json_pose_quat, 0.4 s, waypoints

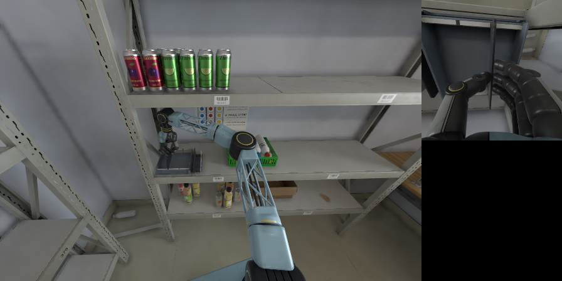R 852 246 1030, 7 8 -99, 23 97 9, 0, tips 0 -12 175, 30 11 178, 0 11 177, -30 11 177. Base. Head -15 34. Camera 25 180 1651, 80 -22 -56, -27 -96 0
{"arm": {"position": [0.852, 0.246, 1.030], "rotation": [0.029, 0.116, 0.992, 0.043], "gripper": 0.000, "thumb": [0.000, -0.012, 0.175], "index": [0.030, 0.011, 0.178], "middle": [0.000, 0.011, 0.177], "ring": [-0.030, 0.011, 0.177]}, "base": [0.000, 0.000, 0.000], "head": [-0.270, 0.595]}

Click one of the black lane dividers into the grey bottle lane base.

{"arm": {"position": [0.855, 0.246, 1.018], "rotation": [0.009, 0.117, 0.992, 0.046], "gripper": 0.001, "thumb": [0.000, 0.001, 0.170], "index": [0.030, 0.003, 0.174], "middle": [0.000, 0.004, 0.175], "ring": [-0.030, 0.005, 0.175]}}
